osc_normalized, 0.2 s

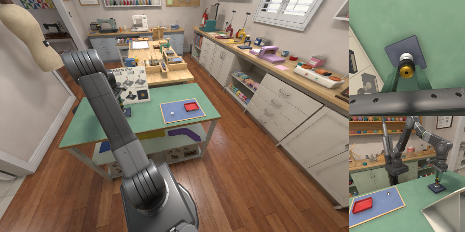R 695 4 107, 0 0 -100, -86 51 0, 34. Base. Camera -96 -38 675, 61 -33 -72, -47 -88 0

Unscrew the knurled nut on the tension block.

[0.002, -0.004, -0.004, -0.001, 0.000, -0.656, 0.38, 0.000, 0.000, 0.000]
